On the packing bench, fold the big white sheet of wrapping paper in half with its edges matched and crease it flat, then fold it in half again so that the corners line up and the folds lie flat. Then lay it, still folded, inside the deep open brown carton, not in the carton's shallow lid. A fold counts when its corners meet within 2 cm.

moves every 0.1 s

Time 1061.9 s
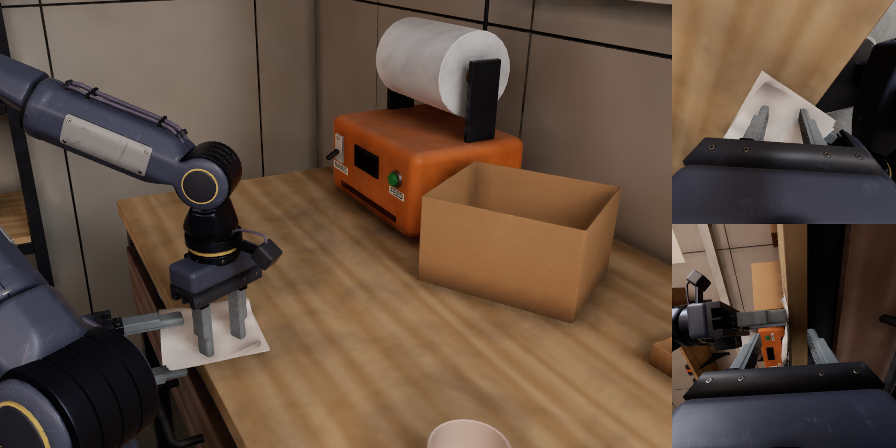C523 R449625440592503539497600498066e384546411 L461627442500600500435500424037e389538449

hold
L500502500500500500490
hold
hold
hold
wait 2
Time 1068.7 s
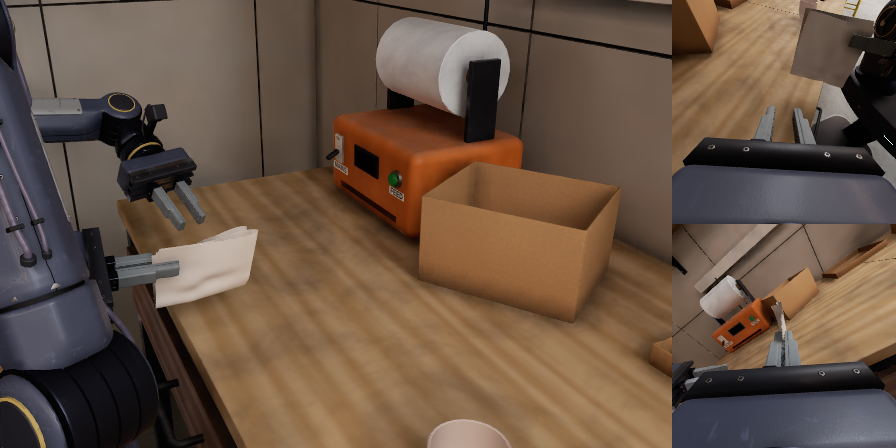C523 R449596442591504540535542416002e416521399 L444604491559553439428500431025e344563486

R498488503463498483500
R498493503464497483500
R498498503464498483500e502500504
R498503503463498483500
R498509503463498483500
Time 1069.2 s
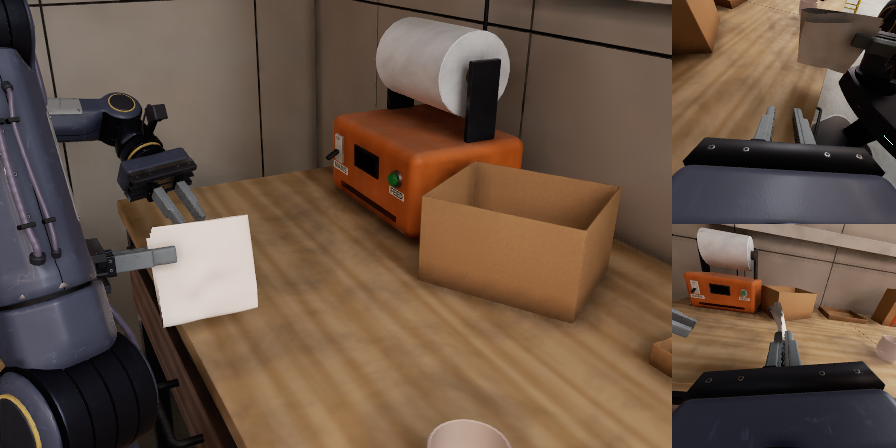C523 R448594444591503541540471413002e420520400 L444604491559553439428500431025e344563486

R498514503464498484500
R498519503463498484500
R498523503463498484500
R498527503463498483500
R498529503464497484500
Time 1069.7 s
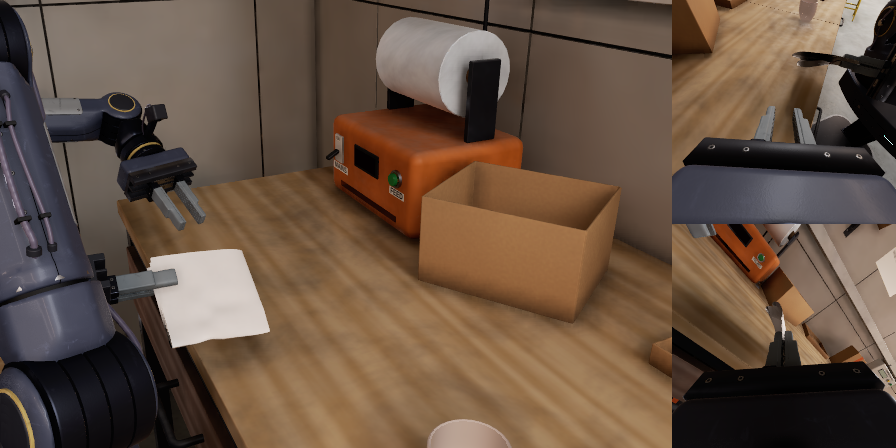C523 R447606446591503542525415454002e414527412 L444604491559553439428500431025e344563486

R498533503463498483500
R498533503465498484500
R498528502472498487500
R499519501481499492500
R500513500490499496500
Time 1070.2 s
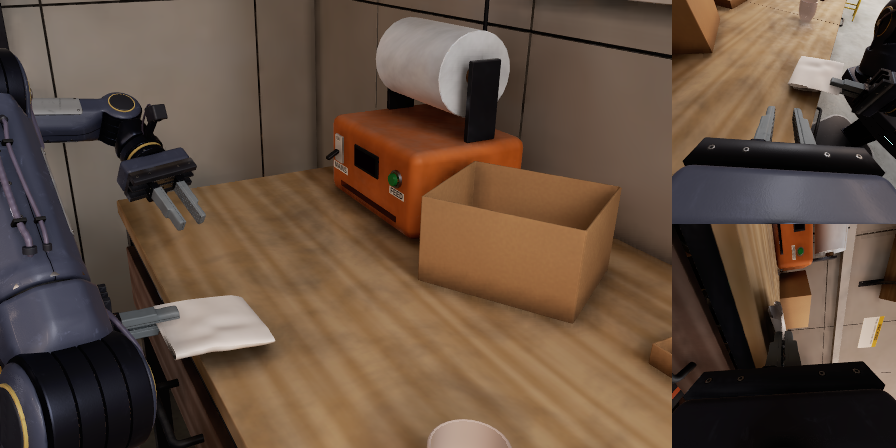C523 R446620448590504543504400501002e406540426 L444604491559553439428500431025e344563485

R501510499
R501508499
R500506499
hold
hold
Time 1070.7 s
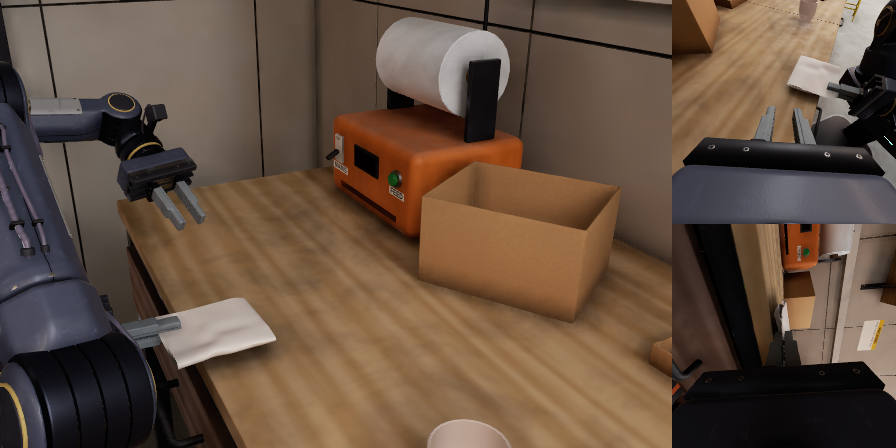C523 R446623448590504544503400502002e403544428 L444604491559553439428500431025e344563485

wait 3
R500500499500500500540
R500500499500501500540
R500500499500501500540
R501499499500500500540
R501499499500499500536
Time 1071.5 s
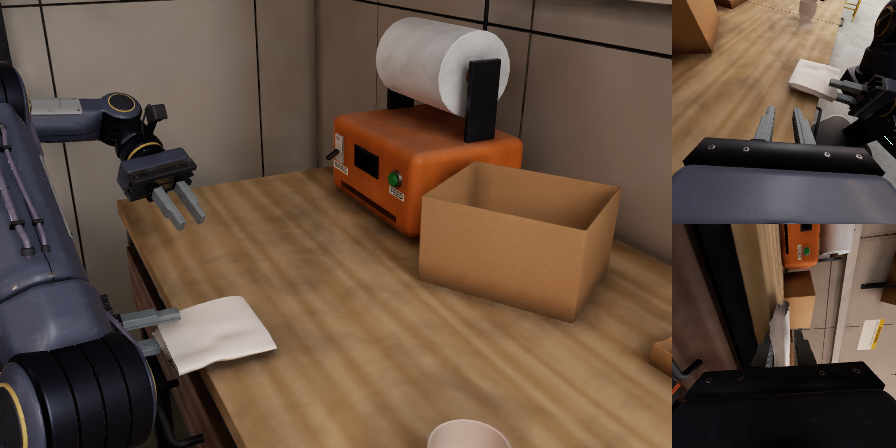C523 R446623448590504543503400502036e404544428 L444604491559553439428500431025e344563485

hold
hold
hold
hold
hold
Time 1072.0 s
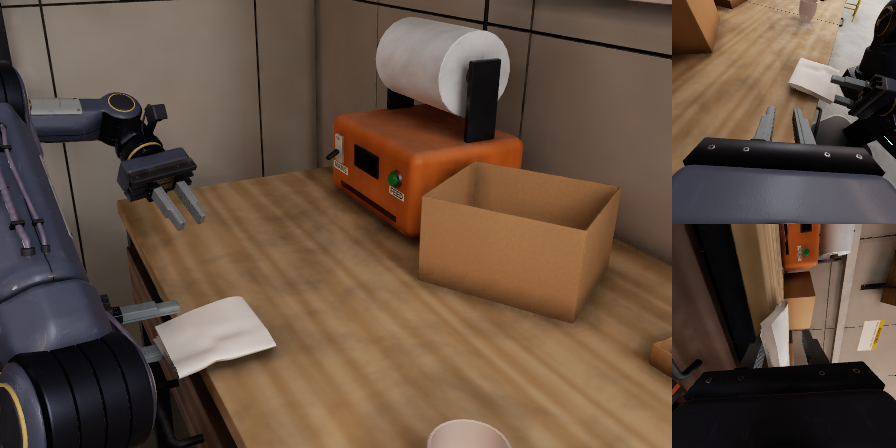C523 R446623448590504544503400502050e404543428 L444604491559553439428500431025e344563485

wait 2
R500499499
R500497499
R500495499
R500494499
R500495499
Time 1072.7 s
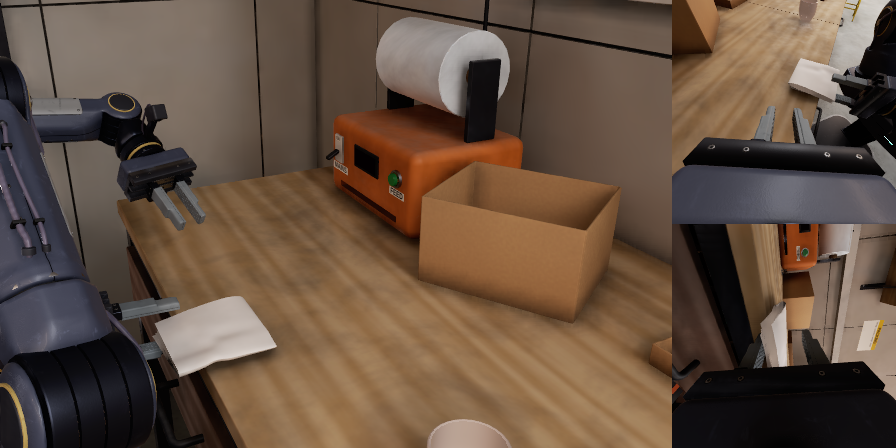C523 R446621448590504544503400502050e405542427 L444604491559553439428500431025e344563485

hold
hold
hold
R501502499500501500460
R501504498500501500460
R500505499500500500460
